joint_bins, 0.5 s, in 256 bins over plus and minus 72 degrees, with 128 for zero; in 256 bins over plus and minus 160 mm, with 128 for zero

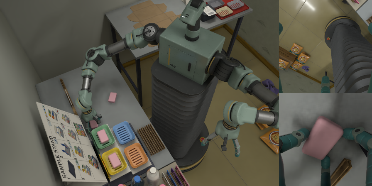R joints 55 49 -74 81 96 -91 93, 505 -357 12, 0 0 -100, 83 -56 0, 62, tips 0 -38 147, 34 20 147, -33 20 146. L joints 113 73 -86 124 -121 137 -41, 343 360 378, 0 0 -100, 72 -70 -1, 142, tips 0 82 147, 71 -41 147, -71 -41 147. Torso joints 454. Base. Camera 913 393 1419, -44 -37 -82, -60 80 -4

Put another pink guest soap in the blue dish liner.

134 133 126 143 135 119 140 68 128 134 127 125 125 127 134 123 127 128 128 128 128 128 128 128 255 128 128 128 128 128 128 128 128 128 128 128 128 128
